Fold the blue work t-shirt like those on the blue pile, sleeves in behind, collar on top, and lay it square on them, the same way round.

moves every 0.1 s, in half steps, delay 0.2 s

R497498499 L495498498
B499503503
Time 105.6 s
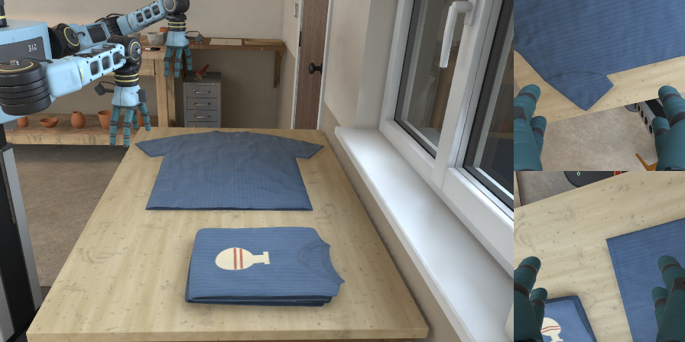C524 R419604539500600500521500598112t519434631i519566631m481566631r481434631e386557470 L434584649500600500479500402112t519566631i519434631m481434631r481566631e369557678

B498512509
L496500502 B495525518
B493537527
B490546535
B489552540
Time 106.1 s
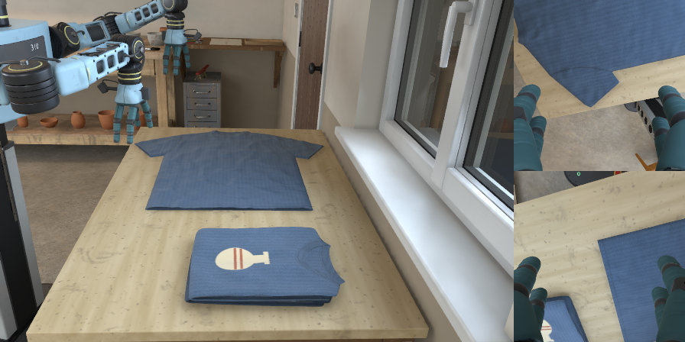C524 R420604547500600501517499599112t519434631i519566631m481566631r481434631e389557477 L431583658500600501483501402112t519566631i519434631m481434631r481566631e366557684

B488554542
B488554541
R498500492 B488550539
B490544534
B493535527
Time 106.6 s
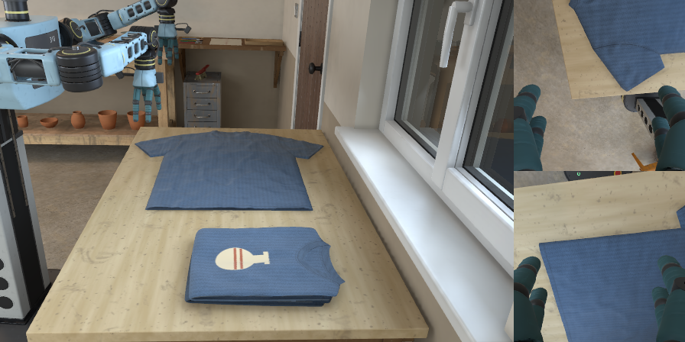C524 R420604588500600500504500600112t519434631i519566631m481566631r481434631e399557514 L416584699500600500496500400112t519566631i519434631m481434631r481566631e348558716

B496524518
L500498491 B498511509
hold
hold
hold
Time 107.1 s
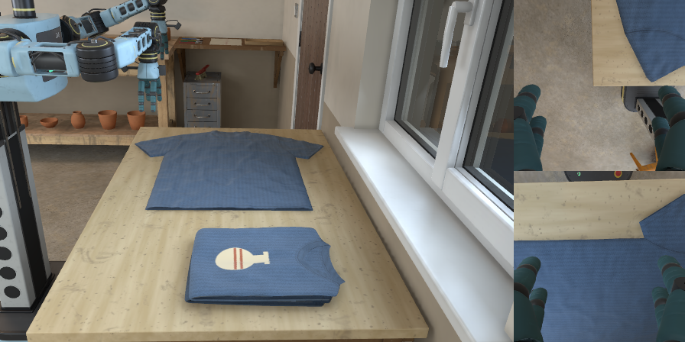C524 R416604613500600499496501600112t519434631i519566631m481566631r481434631e402557537 L403584724500600499504499400112t519566631i519434631m481434631r481566631e334559735

hold
hold
hold
hold
hold
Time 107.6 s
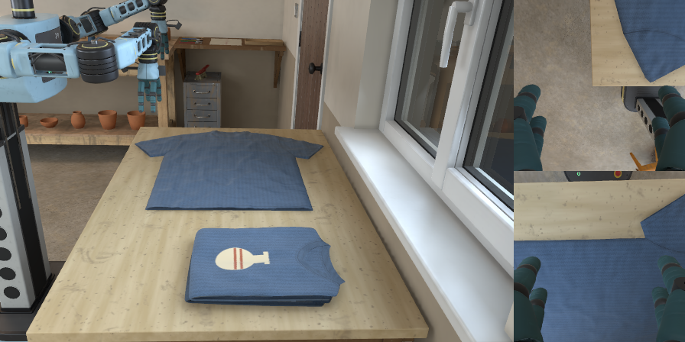C524 R417604613500600500496500600112t519434631i519566631m481566631r481434631e402557538 L403584723500600500504500400112t519566631i519434631m481434631r481566631e333558734

R502504483500508500500t500502501i500497501m500497501r500503501 L497508486500506500500t500498501i500503501m500503501r500497501
R504510470500514500500t500508502i500488503m500488503r500512503 L495522478500510500500t500492503i500512504m500512504r500488504e485466502
R508516457500522500500t500504501i500493502m500493502r500507502 L495534466500516500500t500496501i500507502m500507502r500493502
R510520444500528500500t500513503i500480504m500480504r500520504 L494540456500520500500t500487503i500520504m500520504r500480504
R513522436500532500500t500500499i500501499m500501499r500499499 L494544448499524498500t500500498i500499498m500499498r500501498
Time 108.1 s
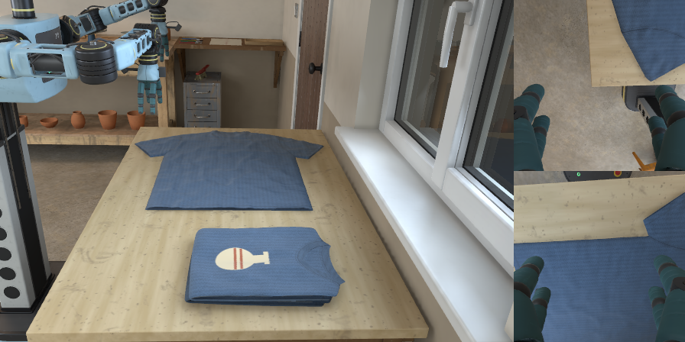C524 R417605610500600500500500600105t519439633i519560633m481560633r481440633e401557536 L403586721499600500501500400105t519561633i519440633m481440633r481560633e333556735

R516524430500536500500t500507501i500488501m500488501r500512501 L494550444499526498500t500501498i500496497m500496497r500504497
R516528425500538500500t500497497i500507496m500507496r500493496 L495556441499528498500t500503497i500494496m500494496r500506496
R517530420500542500500t500499498i500505497m500505497r500495497 L493560438500530500500t500498499i500499498m500499498r500501498
R517530415500544500500t500499498i500505497m500505497r500495497 L494562435500532500500t500496499i500503499m500503499r500497499
R519532414500544500500t500503499i500499498m500499498r500501498 L494562432500532500500t500495501i500507501m500507501r500493501
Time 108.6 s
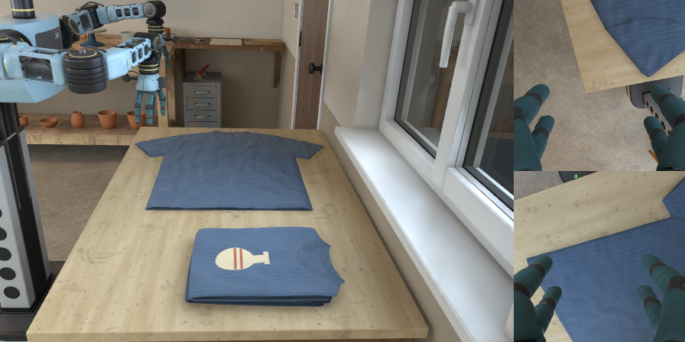C524 R420610596500600500524500597092t519444632i519552633m481552633r481448633e398560524 L402597710500600500483500401100t519558631i519442632m481442632r481557632e330552734

R519532414500544500500t500504499i500497499m500497499r500503499e467508440 L494562432500532500500t500485502i500524502m500524502r500476502
R519530414500542500500t500505500i500496500m500496500r500504500e465502441 L495562434499532498500t500495500i500504500m500504500r500496500
R516530418500542500500t500504501i500494501m500494501r500506501e466502448 L495560437499530498500i500500499m500500499r500500499
R516528422500540500500t500512501i500482501m500482501r500518501e467508452 L494558439499528498500t500496499i500506499m500506499r500494499e527570487
R514524430500536500500t500504500i500496500m500496500r500504500 L496552443500526500500t500484499i500525497m500525497r500475497e527562487
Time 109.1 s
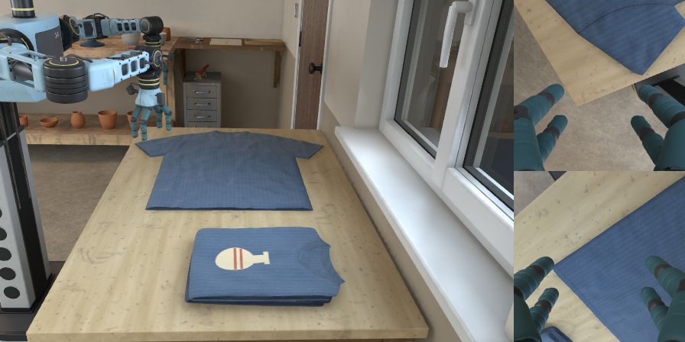C524 R424616581500600501551499586089t519448631i519553631m481553631r481447631e391563511 L402608698500600501463501407073t519547632i519457633m481457633r481543633e335562734

R513522436498534501500t500506500i500491500m500491500r500509500 L496546447500524500500t500497500i500503500m500503500r500497500
R512520443497530499500t500499499i500503499m500503499r500497499 L495542455500522500500t500504499i500492499m500492499r500508499
R510518451499524498500 L496534463500518500500t500507500
R505510468499516498500 L496522477
Rt500499500
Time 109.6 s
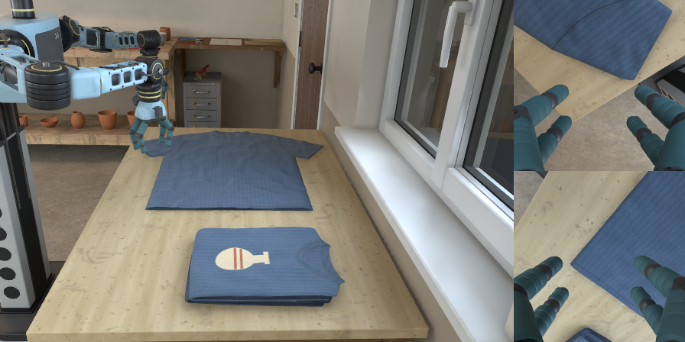C524 R427622565500600500573500568071t519456631i519543632m481543632r481457632e385564502 L401620686500600501445501416068t519544631i519459632m481459632r481541632e340575732

L497502495499502498500
hold
hold
hold
hold
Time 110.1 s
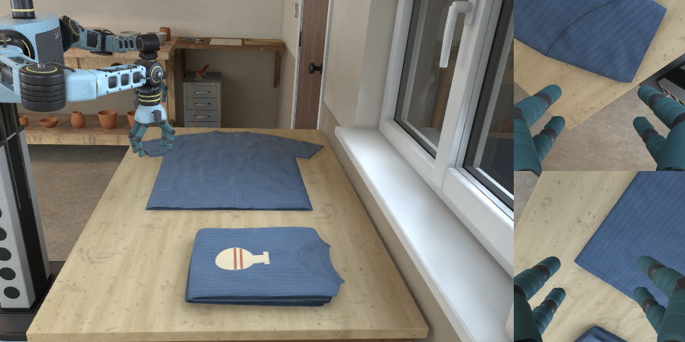C524 R428623562500600500576500565075t519454631i519545631m481545631r481455631e383565500 L401623684500600500442500419074t519545631i519455631m481455631r481545631e341577731

hold
hold
L496498500
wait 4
R500508491500508500500t500503500i500496500m500496500r500504500 L500508488500504500500t500498500i500504500m500504500r500496500
R503516485500516500500t500509500i500488500m500488500r500512500 L500518475500508500500t500492500i500513500m500513500r500487500
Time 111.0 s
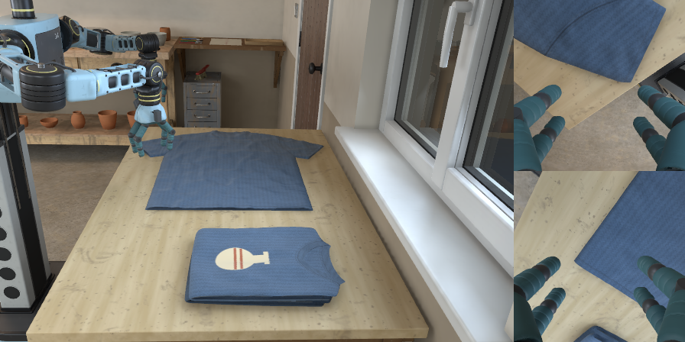C524 R428623562500600500576500565075t519454631i519545631m481545631r481455631e383565500 L400623684500600500442500419075t519545631i519455631m481455631r481545631e341577731

R505528477500524500500t500506500i500492500m500492500r500508500 L500528463500512500500t500495500i500509500m500509500r500491500
R508534473500530500500t500515498i500479497m500479497r500521497 L499536457500516500500t500485498i500522497m500522497r500478497
R509542470500536500500t500499500i500502500m500502500r500498500 L499544453500518500500t500500499i500497500m500497500r500503500
R509548470500538500500t500499500i500504500m500504500r500496500 L500550450500520500500t500501500i500495500m500495500r500505500
R507556471500542500500t500496501 L501556452500522500500
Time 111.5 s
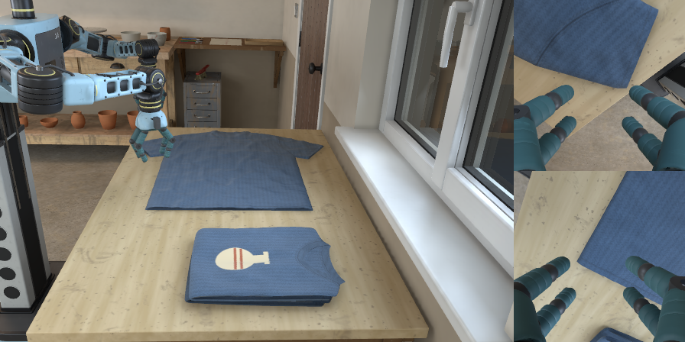C524 R429627559500600500585500553047t519467630i519530630m481530630r481470630e381566499 L401627678500600500436500423047t519534630i519471630m481471630r481529630e343582729

R508560473500544500500t500502500i500501500m500501500r500499500 L501560456500522500500t500498500i500499500m500499500r500501500
R505564477500546500500 L498564463500524500500t500497500
R505566481500544500500t500501500i500499500m500499500r500501500 L497566470500522500500t500499500i500501500m500501500r500499500
R504566486500536500500t500505499i500491499m500491499r500509499e501518506 L496566477500518500500t500495499i500510499m500510499r500490499
R502566487500526500500t500501500i500499500m500499500r500501500 L498566483500512500500t500499500i500501500m500501500r500499500
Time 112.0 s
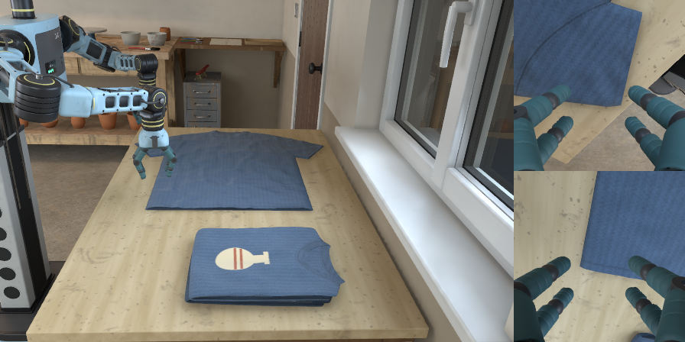C524 R431640553499600500597501525055t519465631i519536631m481536631r481464631e380570498 L401640669499600501425500434055t519536631i519464631m481464631r481536631e347591723

R502564492499518498500t500508500i500489499m500489499r500511499 L497564486499510498500t500492500i500511499m500511499r500489499
R501560493499514498500t500500501i500501501m500501501r500499501 L497560490t500500501i500498501m500498501r500502501
R500554496501512497500 L496552493499506498500
R498546496502510499500 L498544496
R497530499 L497528499500504500500i500498500m500498500r500502500
